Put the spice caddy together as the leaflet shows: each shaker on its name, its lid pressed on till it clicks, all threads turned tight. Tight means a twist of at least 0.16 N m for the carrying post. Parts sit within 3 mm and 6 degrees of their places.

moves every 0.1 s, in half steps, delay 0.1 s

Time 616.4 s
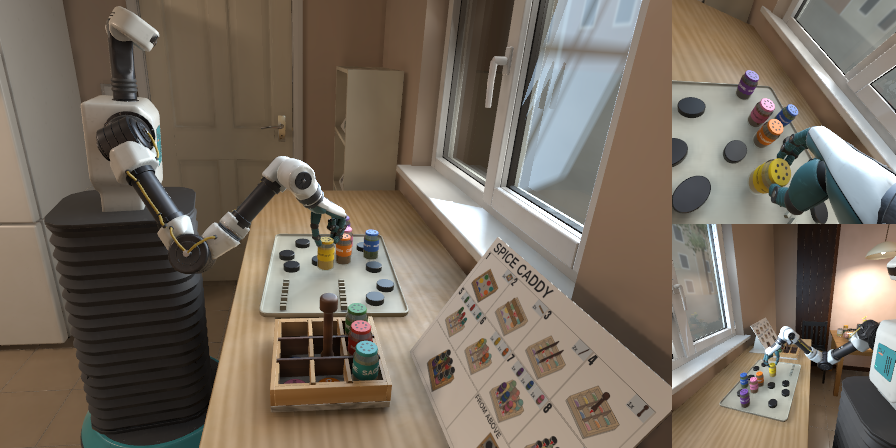C521 R500619518500600500580500561033t515523624i524571625m507571625r490541557l478542551e419617488

R501460475498496499500
R505448446498494499500
R508446422500492500500
R507448407502492501500
R507454400500490500500
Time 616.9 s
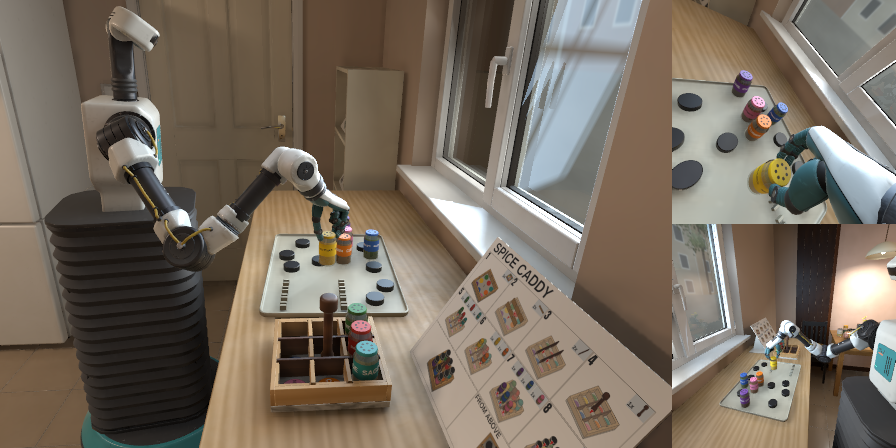C521 R501610508500600499577501564033t515523624i524571626m507570626r490542556l478542551e421607475

R508458398500490500500
R508462398500490500500
R508466398500490500500
R507472396501492498500
R505476395501492498500
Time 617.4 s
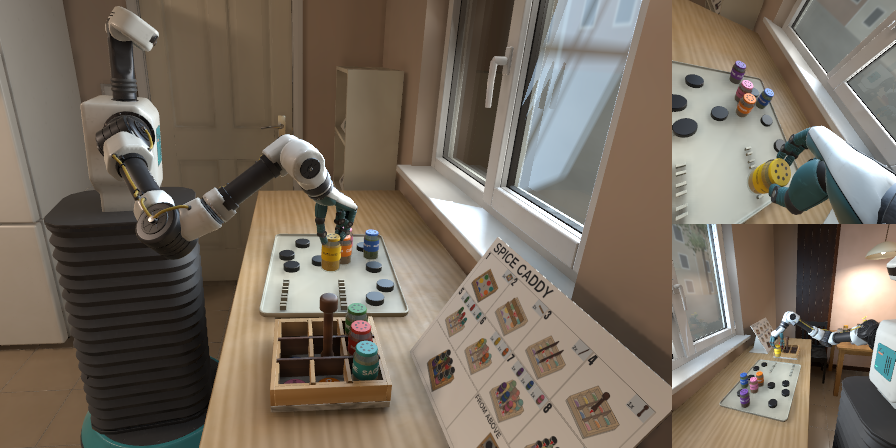C521 R504600478500600499570501571033t515523624i524571626m507570626r490542556l478542551e417585456

R502478392498492499500
R499484395498494499500
R496492396500494500500
R487506399500494500500
R481520408
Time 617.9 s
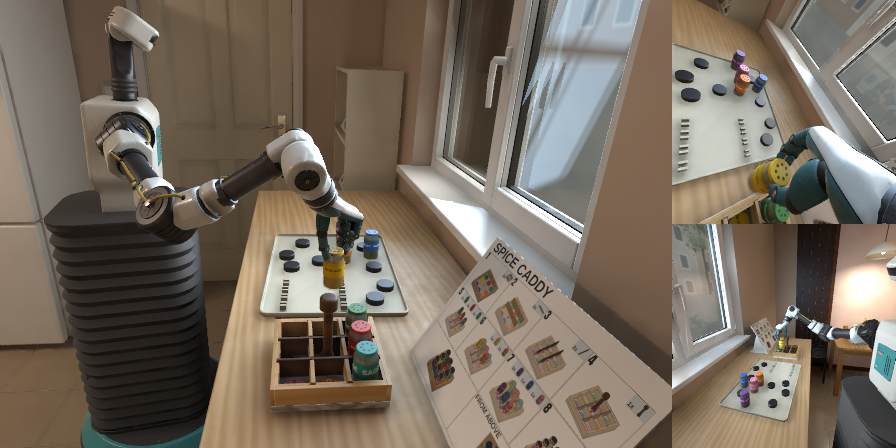C521 R505597452500600500566500575033t515523624i524571626m507570626r490542556l478542551e421579456

R480532435497496501500
R483534466
R489530489
R492522499498500499500
R494516504
